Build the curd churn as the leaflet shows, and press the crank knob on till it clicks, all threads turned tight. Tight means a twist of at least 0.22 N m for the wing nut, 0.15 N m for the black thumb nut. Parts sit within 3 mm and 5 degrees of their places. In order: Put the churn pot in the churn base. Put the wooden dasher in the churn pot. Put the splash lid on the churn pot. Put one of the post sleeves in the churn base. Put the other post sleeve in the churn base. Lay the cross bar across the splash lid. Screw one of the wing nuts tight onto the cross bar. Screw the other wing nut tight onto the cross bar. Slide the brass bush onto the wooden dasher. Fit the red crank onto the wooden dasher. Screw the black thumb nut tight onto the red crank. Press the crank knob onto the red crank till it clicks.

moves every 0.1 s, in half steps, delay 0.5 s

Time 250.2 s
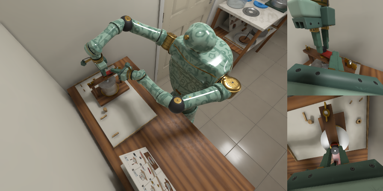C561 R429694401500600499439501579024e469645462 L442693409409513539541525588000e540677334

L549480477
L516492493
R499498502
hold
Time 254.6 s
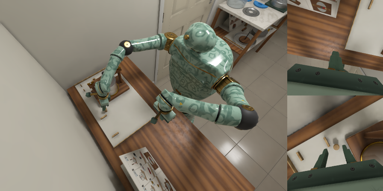C561 R425727356475596489462501593046e469663426 L521691320499600499441500580000e591632298

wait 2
R501514503
R501528503
R499538502
R500540500
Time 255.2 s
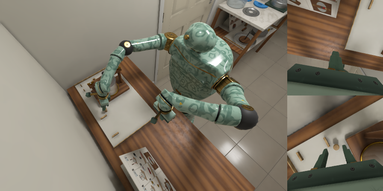C561 R425727356475596489462501592046e469663426 L521691320500600499441501580000e591632299

R502538501
R502532501
R500524500
R500516500
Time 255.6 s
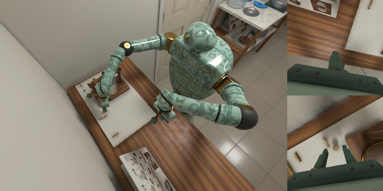C561 R424732357475596489462501592046e469664426 L521691320500600499441501580000e591632299

R502508501
hold
hold
R500498500500502500460
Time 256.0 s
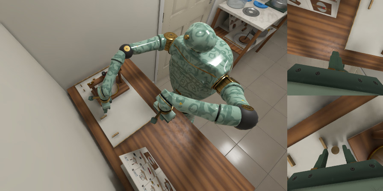C561 R424740357475596489462501592046e469669426 L521691320500600499441501580000e591632299

R500498500500502500460
R502498501500500500462
hold
hold
